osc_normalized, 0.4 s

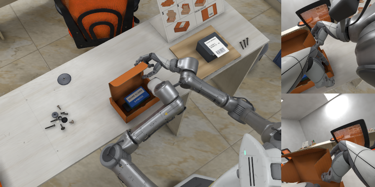R 731 -18 147, 18 86 -48, 95 -2 31, 35, tips 13 14 134, 16 84 135, 7 47 80, -11 43 71. L 601 -56 88, -8 -25 -96, -99 -10 10, 31, tips 13 -18 134, 16 -82 135, 7 -47 80, -11 -44 71. Base. Camera 95 367 1302, 40 -24 -88, -53 -85 -1

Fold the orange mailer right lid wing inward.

[-0.014, -0.209, -0.055, -0.084, 0.059, 0.156, 0.40, 0.009, 0.021, 0.000, 0.000, 0.000, 0.000, 0.000, 0.000, 0.000, 0.000, 0.000, 0.000, 0.000, 0.001, 0.000, 0.000, 0.000, 0.000, 0.33, 0.000, 0.000, 0.000, -0.001, -0.006, 0.006, 0.000, 0.000, 0.000, 0.000, 0.000, 0.000, 0.000, 0.000, 0.000]
